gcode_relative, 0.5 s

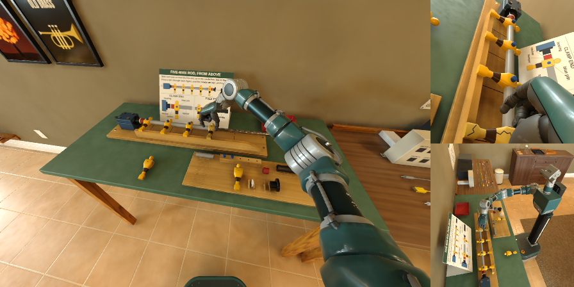R 680 19 113, 0 0 -100, 46 89 0, 30, tips 15 16 124, 15 78 125, 6 44 74, -10 40 66, -21 40 59. Base. Head 0 44. Camera 145 -10 529, 71 0 -70, 0 -100 -1

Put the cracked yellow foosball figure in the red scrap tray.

G91 G1 X20.9 Y-3.8 Z-3.8 A-0.1 B-0.1 C14.9 S30.1
